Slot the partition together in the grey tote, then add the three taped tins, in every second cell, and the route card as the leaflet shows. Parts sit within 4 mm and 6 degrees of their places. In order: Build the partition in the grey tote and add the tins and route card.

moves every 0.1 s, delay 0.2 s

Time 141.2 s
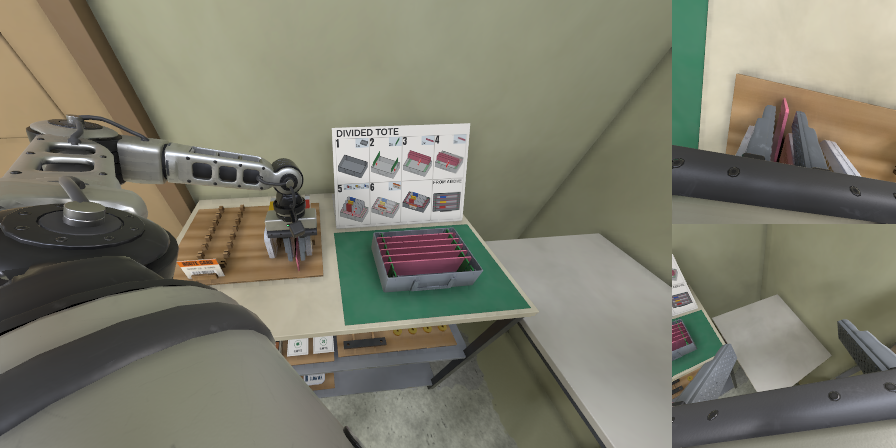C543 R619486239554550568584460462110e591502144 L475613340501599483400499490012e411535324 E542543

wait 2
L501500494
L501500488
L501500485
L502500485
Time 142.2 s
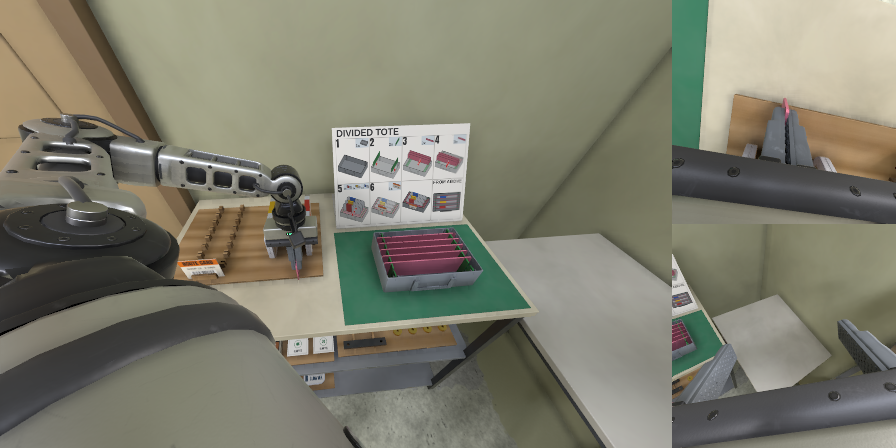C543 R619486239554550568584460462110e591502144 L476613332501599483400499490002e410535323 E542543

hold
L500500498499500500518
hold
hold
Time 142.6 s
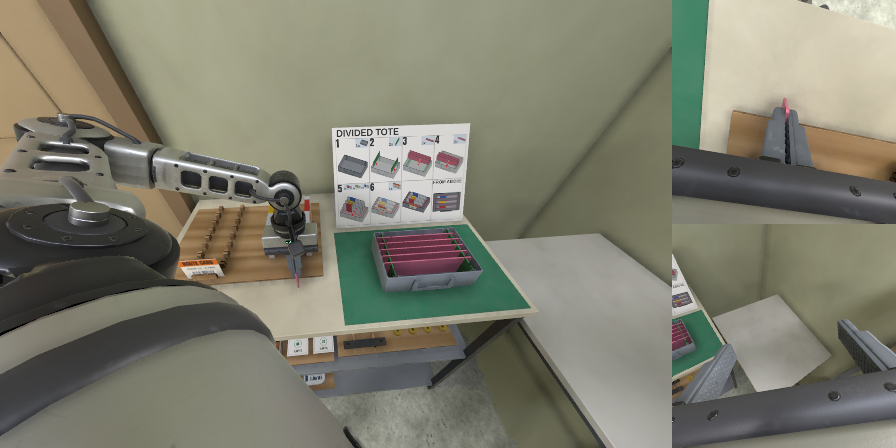C543 R619486239554550568584460462110e591502144 L476613328501599483400499490002e409534322 E542543

hold
hold
hold
hold
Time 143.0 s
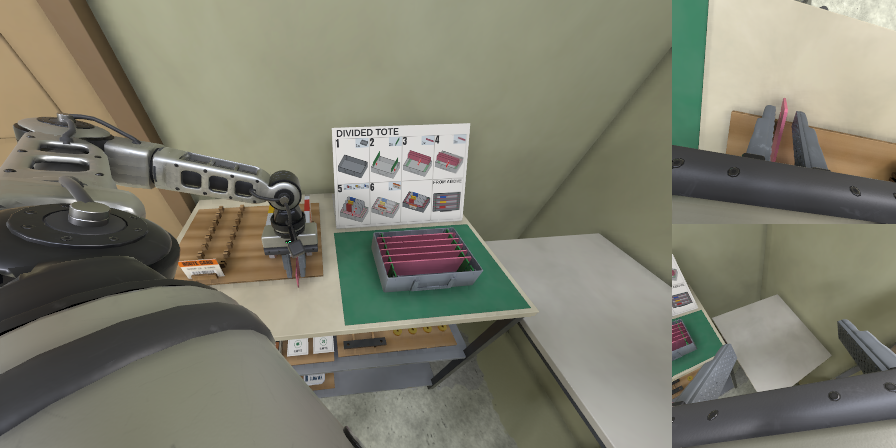C543 R619486239554550568584460462110e591502144 L476613328501598482400499490020e409534322 E542543

hold
L500500506
L499500512
L499500515
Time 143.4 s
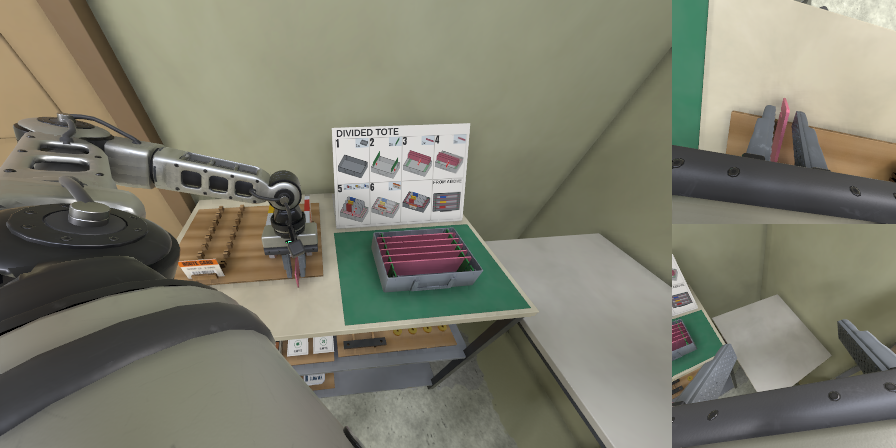C543 R619486239554550568584460462110e591502144 L476613328501598482400499490020e409534322 E542543

L499500515
L499500515
L499500515
L499500514
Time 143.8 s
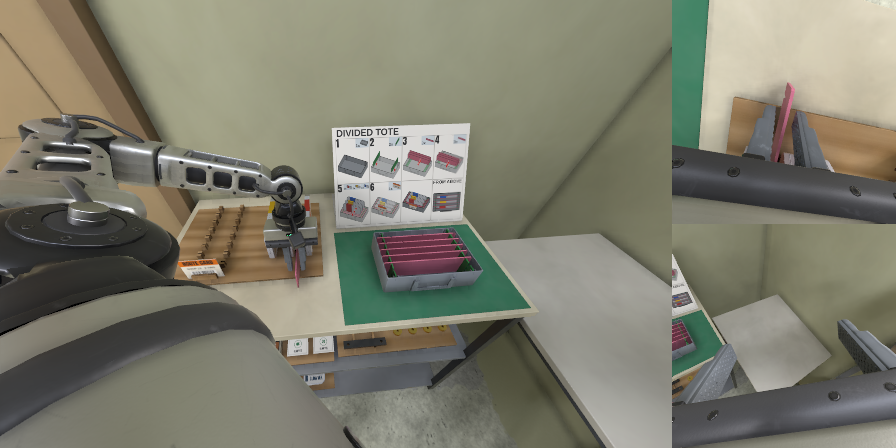C543 R619486239554550568584460462110e591502144 L476613333501598482400499490020e410535323 E542543

L499500512
L499500507
hold
hold
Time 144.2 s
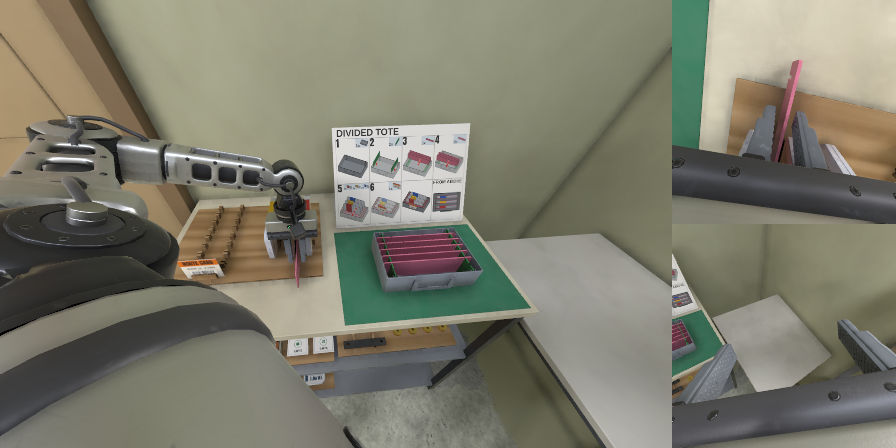C543 R619486239554550568584460462110e591502144 L475613339501598482400499490020e411536324 E542543

L500500500501500499480
hold
L499500500500500500500
hold
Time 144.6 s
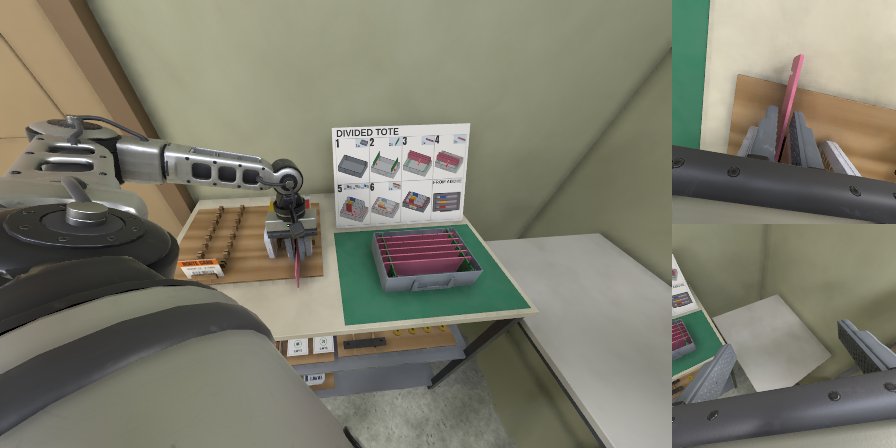C543 R619486239554550568584460462110e591502144 L475613340502599483400500490003e411535324 E542543

L500500500
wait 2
L500491500
L500482500
L500471500
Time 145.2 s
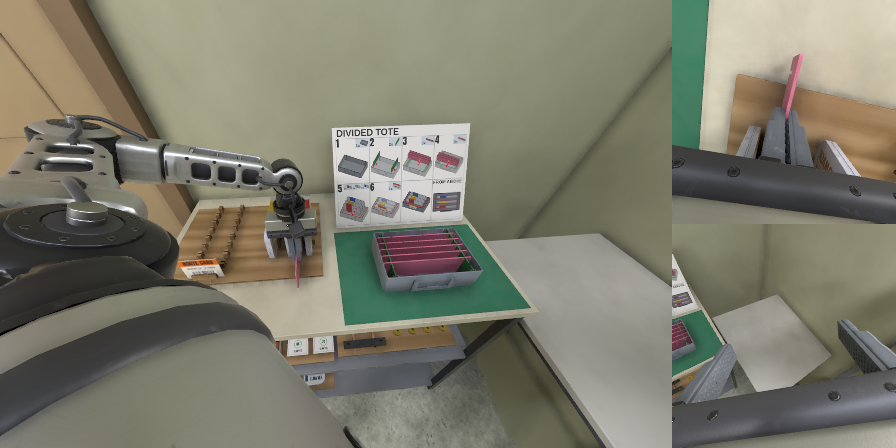C543 R619486239554550568584460462110e591502144 L475613340502599483400500490002e411535324 E542543

L500464499
L500456500
L501453500
L505458500500498500500
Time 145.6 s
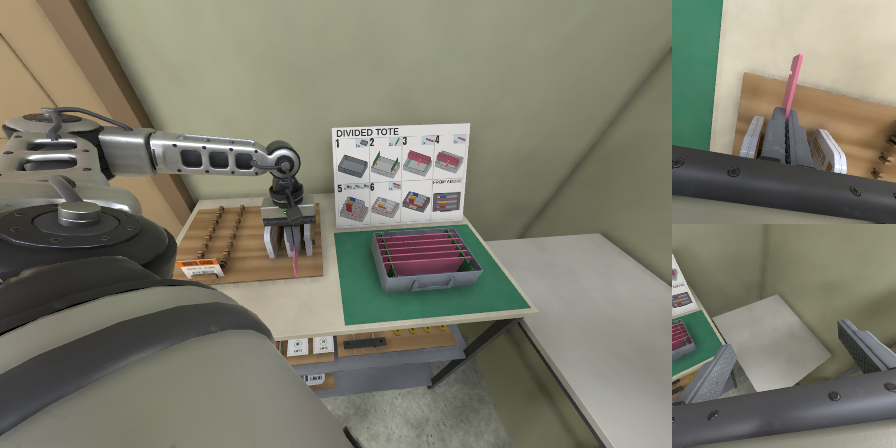C543 R619486239554550568584460462110e591502144 L475602340502599483400500490002e409532322 E542543

L511466499499496500500
L519474498499491501500
L527480497500487501500
L534486497500485500500e523505519
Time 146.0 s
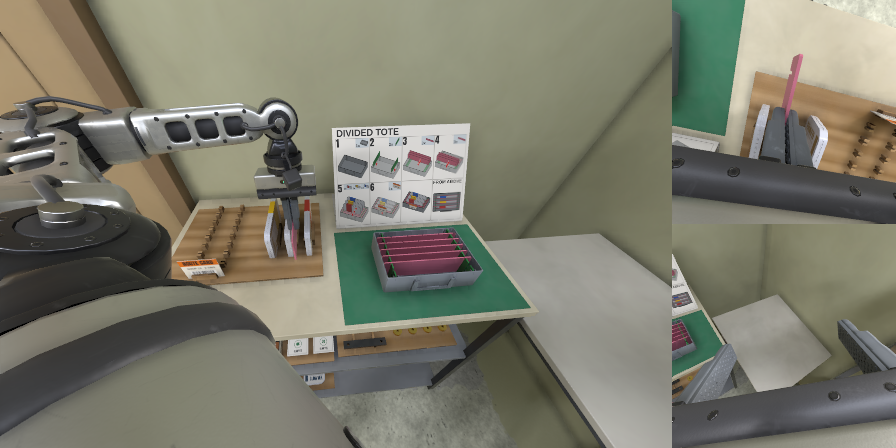C543 R619486239554550568584460462110e591502144 L477584340503599483401500487002e409531322 E542543

L538490497500483499500e525503519
L539494496500481500500
L539497496500481500500
L539499497500482499500
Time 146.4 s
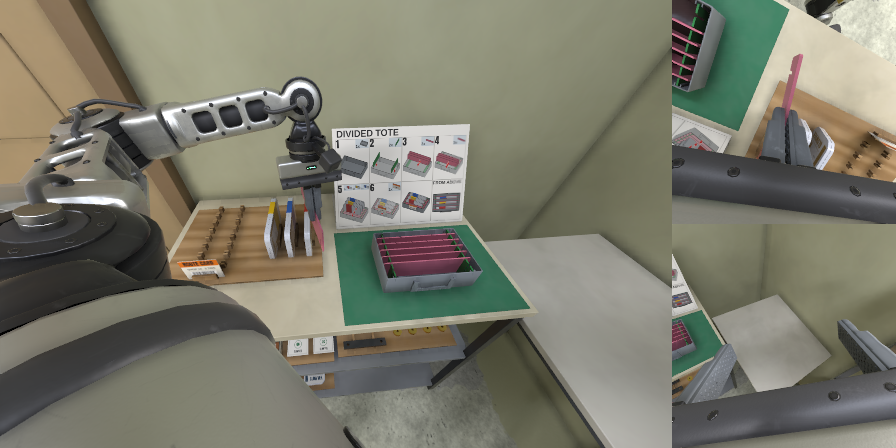C543 R619487239554550567583460462110e591502144 L491577338506598484406500466002e419534330 E542543

L539501497500482499500
L539502496500481500500
L539503497501481500500
L539504497501482500500
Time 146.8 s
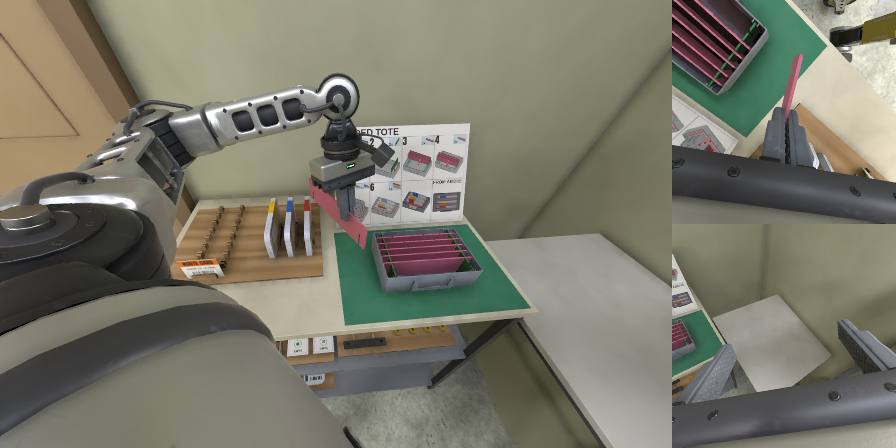C543 R619486239554550567584460462110e591502144 L508576337510598485419500441002e432536337 E542543

L539506496500482500500
L539507497500481499500
L539507497501481499500
L538508497501482500500
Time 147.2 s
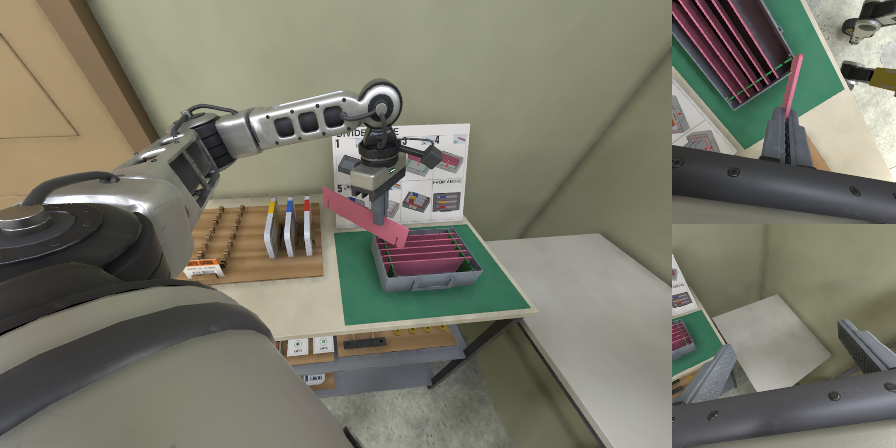C543 R619486239554550567584460462110e591502144 L525578335513599489438499421002e447539341 E542543

L538510497500482500500
L538511497500481499500
L538512497500481499500
L538513496500482500500
